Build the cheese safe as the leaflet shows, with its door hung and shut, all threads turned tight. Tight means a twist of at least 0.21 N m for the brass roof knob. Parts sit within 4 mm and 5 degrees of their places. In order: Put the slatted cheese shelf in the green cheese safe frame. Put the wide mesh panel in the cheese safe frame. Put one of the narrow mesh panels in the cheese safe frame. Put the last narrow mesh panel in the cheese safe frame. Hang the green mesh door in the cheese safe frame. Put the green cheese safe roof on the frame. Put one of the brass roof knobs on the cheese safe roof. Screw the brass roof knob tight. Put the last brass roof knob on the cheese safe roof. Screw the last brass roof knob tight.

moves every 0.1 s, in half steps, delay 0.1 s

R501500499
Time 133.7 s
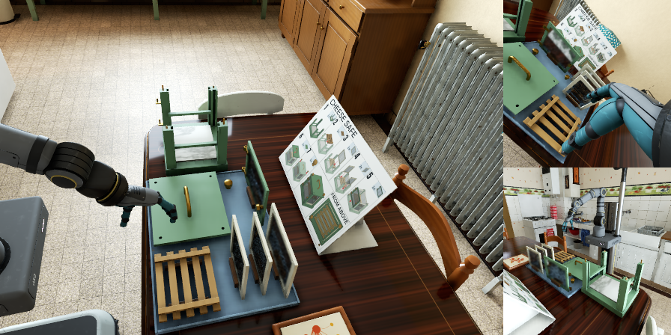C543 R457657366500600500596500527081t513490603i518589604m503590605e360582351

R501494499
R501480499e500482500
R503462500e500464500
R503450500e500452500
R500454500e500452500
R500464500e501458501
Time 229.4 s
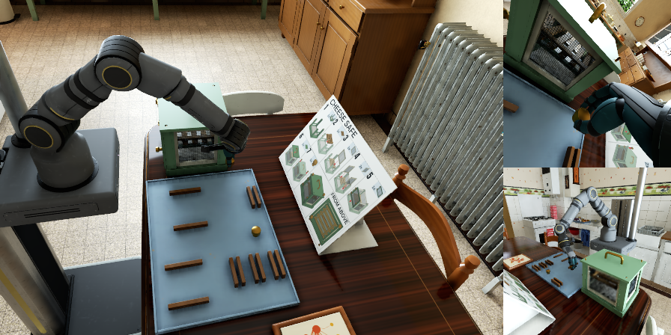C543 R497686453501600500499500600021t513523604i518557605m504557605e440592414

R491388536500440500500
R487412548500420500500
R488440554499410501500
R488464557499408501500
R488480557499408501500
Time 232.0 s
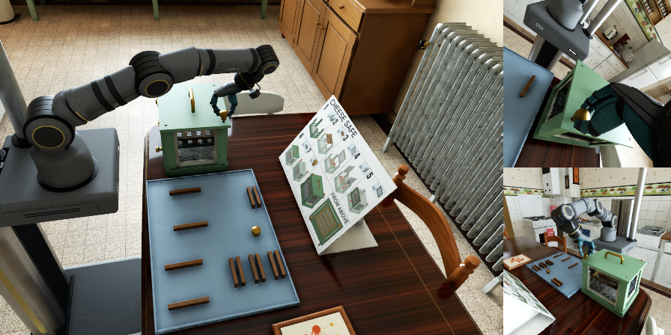C543 R491663477500600500401500517021t512523604i517557605m503557605e449612438

R500506497
hold
hold
hold
hold
R500498500500508500500
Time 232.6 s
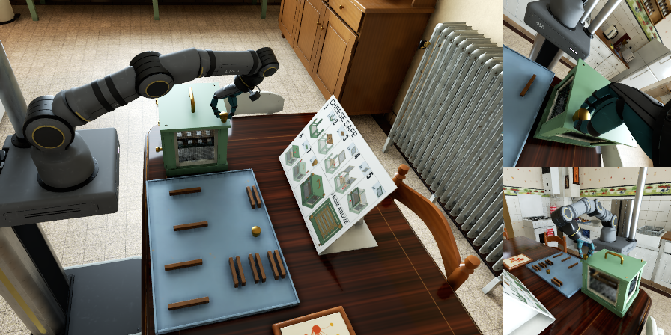C543 R491665477500600500401500517021t513523604i517556605m503556605e449612438

R499498499500520500500t501513497
R499498499500540500500
R499498499499562499500
R497498500500588500500t502513497i500492498m500497499
R497498500501610499500e450410451
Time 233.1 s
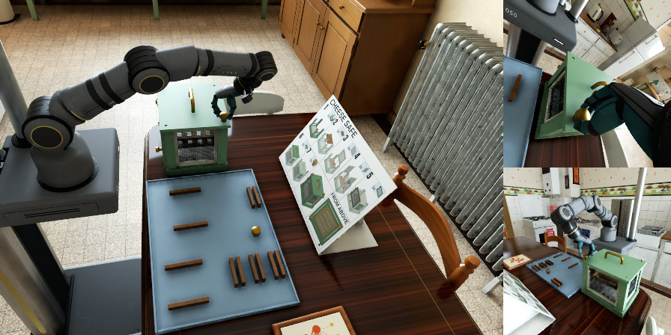C543 R491665477500600499411500545021t512523605i517556605m503556605e448607433

R497498500501622499500
R499498501500626500500
R499498501501626501500
R499498501500624500500
R499500501501624499500
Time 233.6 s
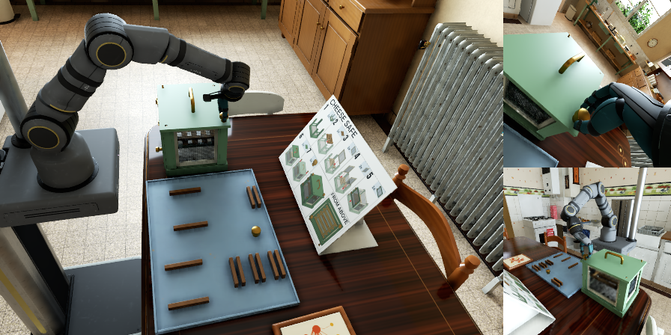C543 R491665477500600499489500599021t512522605i518556605m503556605e433587424

R499500501501622499500
R500500500500610500500
R500500500500596500500
R500500500499584499500
R500500500499578499500
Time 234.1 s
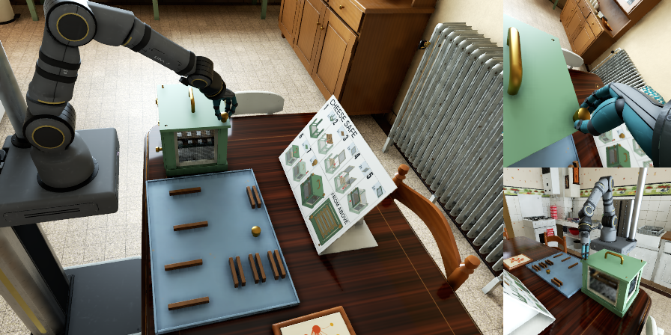C543 R491665477499600500571501571021t512523605i518557605m503557605e416577426

R501500501500574500500
R501502501500572500500t503510497
R501502501497578500500
R503502500496594499500e454530605
R503500500496608499500
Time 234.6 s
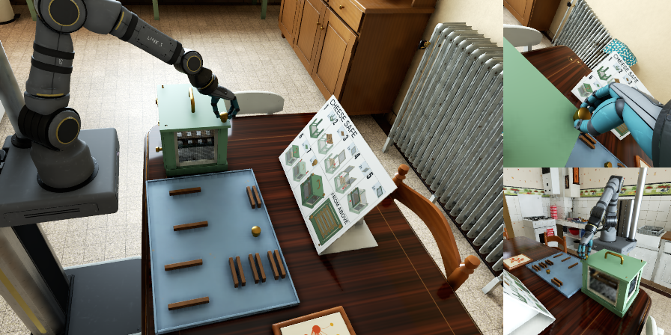C543 R491665478498600502599502516021t513524604i518557605m503557605e407577438

R503498500496618499500
R503498500496622499500
R503498500496626499500
R503498500497626500500
R501498499497626500500
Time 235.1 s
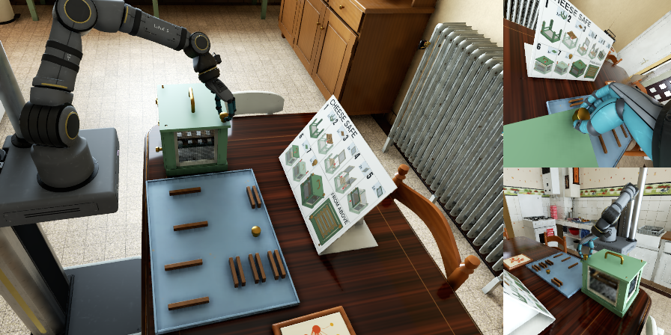C543 R491665478500600501569501427021t513523604i518556605m503556605e402590462

R501498499499624501500
R501498499499624501500
R501498499499616501500t501512497
R500500497499596501500
R500498497500568503500
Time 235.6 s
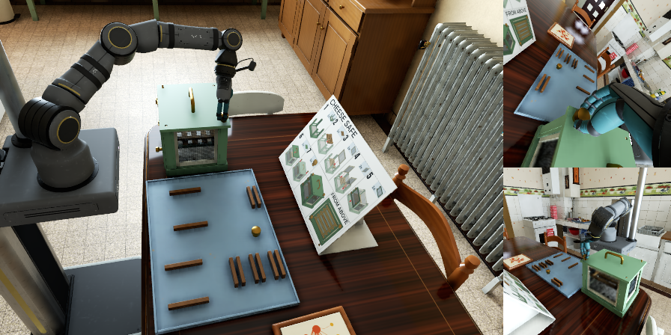C543 R492665477501600500478500403021t513523604i518557605m503557605e422610469

R500498497501536501500
hold
R499498499
hold
hold
R499498499500478500500t501507498i499495499m500498499
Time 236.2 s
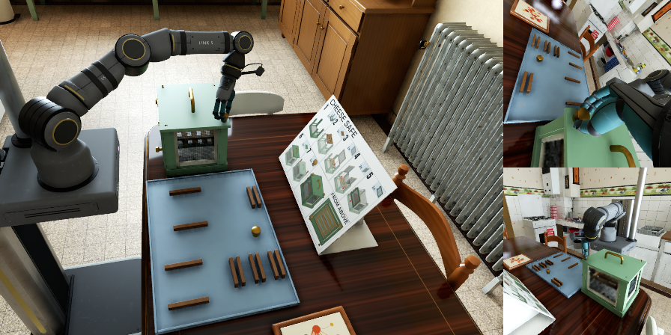C543 R492665477500600500456500410021t513523604i518557605m503557605e431616466

R499500499500450500500t500501500i500499500m500499500
R500498500500416500500t500499500i500501500m500501500
R501498499500390500500t499499500i500501500m500502500e397434522
R500498497500376500500t499498500i500502500m500503500
R498498496499370499500t499497500i500502500m500503500
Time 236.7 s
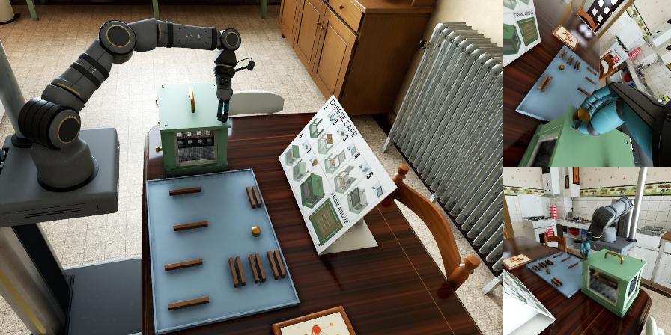C543 R492665477500600501501501400024t513521605i518558606m503558605e419607470

R498498496499370499500t499497500i500503500
R499500499499370499500m500501500
R499500499499370499500
R499502499500372500500t500499500
R499502499500380500500
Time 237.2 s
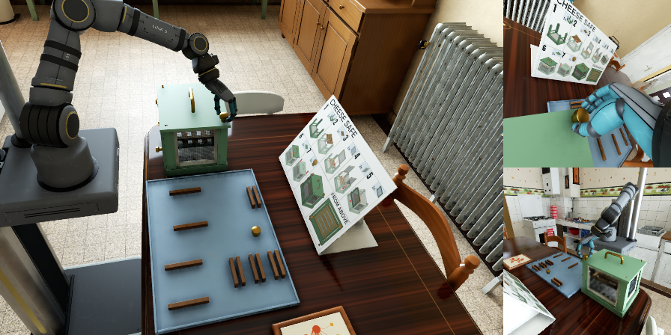C543 R491665477499600500581500441030t512518605i518561606m503561605e401587459

R500502500503390500500
R500498500501402499500m501500500
R501494499501418499500
R503494497501428499500
R503496497503432500500
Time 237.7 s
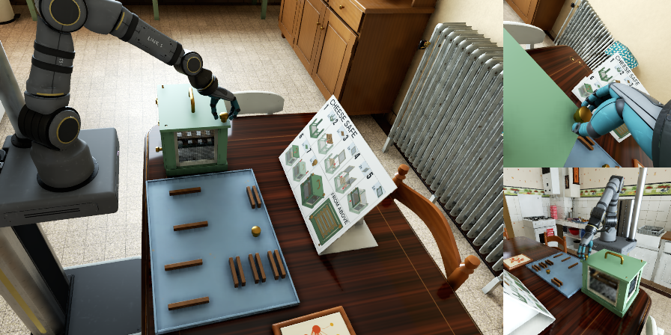C543 R491666477499600499595501532031t512518605i518562606m503561605e408577437

R503496497503428500500
R503494500503420500500
R503494500503412500500
R504496501503398500500e560524474
R503498500503384500500
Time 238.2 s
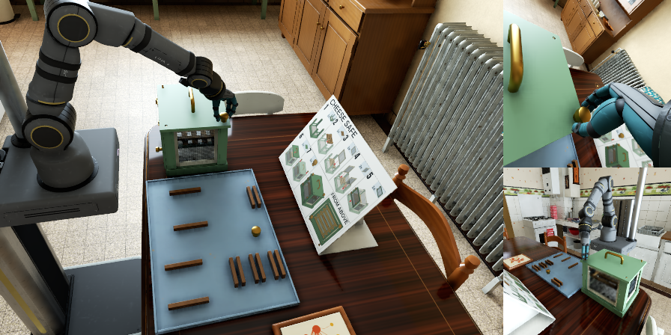C543 R491665477500600498565501576031t512518605i518562606m504561605e418577425

R503498500504374501500
R503498497503372503500
R503498497501372501500
R503500497500372500500
R501500499499372501500
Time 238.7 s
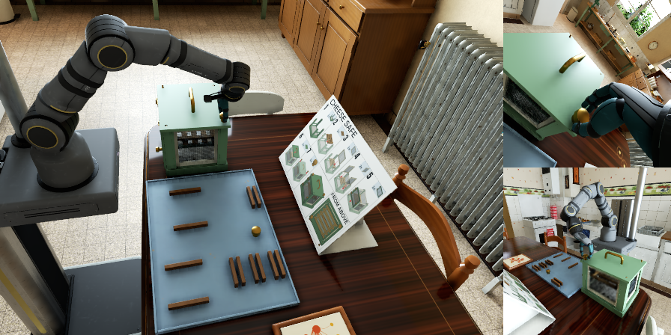C543 R491665477501600500467500594031t512518605i518562606m504561605e436589423

R501500496499372501500
R500500497499388501500
R500500497499412501500
R499500499499444501500
hold
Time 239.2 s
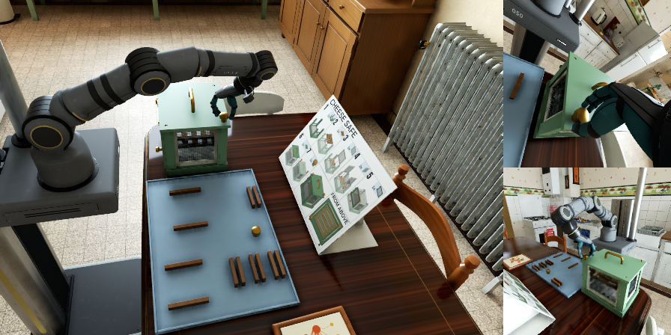C543 R491665477501600501404500529031t512518605i518562606m504561605e449609434

hold
hold
Rt500502500i500498500m500499500
Rt500506500i500494500m500495500
R501498499500502500500i500494500
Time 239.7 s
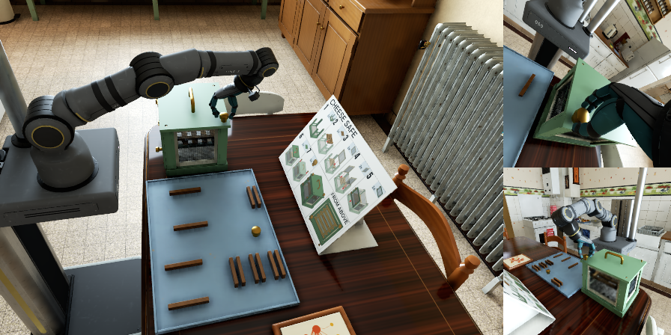C543 R491665477500600500402500518029t512518605i518560606m504560605e450612437

R501498499500508500500t500503500i500493500m500495500
R500500500500528500500i500498499m499500500
R500500500500552500500t501506498i499495498m500500499
R501500499500582500500t501512497i499493498m500498499
R501498499501608499500t502514496i499491498m500497499
